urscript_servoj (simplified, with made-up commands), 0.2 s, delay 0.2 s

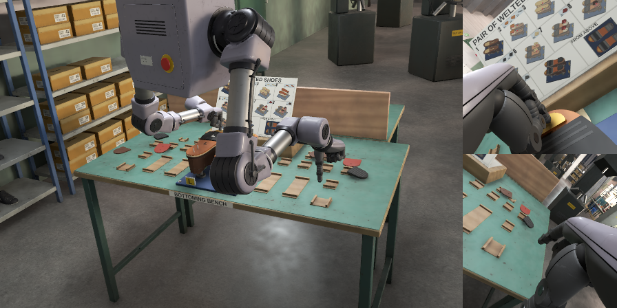R joints -38 15 135 10 -50 0, 309 -286 219, 16 0 -99, 97 18 15, 71, tips 16 -12 123, 26 105 125, 5 44 74, -11 40 66, -27 38 59. L joints 1 15 82 -5 -33 25, 539 413 145, 28 6 -96, -92 -26 -29, 0, tips 21 -43 81, 20 -40 122, 5 -44 75, -11 -40 66, -27 -38 60. Torso joints 663. Base. Camera -795 -938 837, 66 64 -40, 67 -74 -7
right: servoj([-0.6579, 0.2537, 2.3538, 0.1742, -0.8794, -0.0055])
right: rq_move(66)
right: set_thumb([0.016, -0.012, 0.123])
right: set_index([0.026, 0.105, 0.125])
right: set_middle([0.005, 0.044, 0.074])
right: set_ring([-0.011, 0.040, 0.066])
right: set_little([-0.027, 0.038, 0.059])
left: servoj([0.0254, 0.2545, 1.4388, -0.0795, -0.5719, 0.4357])
left: rq_move(255)
left: set_thumb([0.021, -0.043, 0.081])
left: set_index([0.020, -0.040, 0.122])
left: set_middle([0.005, -0.044, 0.075])
left: set_ring([-0.011, -0.040, 0.066])
left: set_little([-0.027, -0.038, 0.060])
set_torso([0.663])
set_base([0.000, 0.000, 0.0000])

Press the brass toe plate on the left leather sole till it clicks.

right: servoj([-0.6707, 0.2736, 2.3623, 0.1716, -0.8754, 0.0145])
right: rq_move(67)
right: set_little([-0.027, 0.037, 0.059])
left: servoj([0.0237, 0.2357, 1.3765, -0.1101, -0.5396, 0.4479])
left: set_thumb([0.022, -0.044, 0.080])
left: set_index([0.021, -0.051, 0.126])
left: set_middle([0.005, -0.044, 0.074])
set_torso([0.661])
set_base([0.000, 0.000, -0.0002])
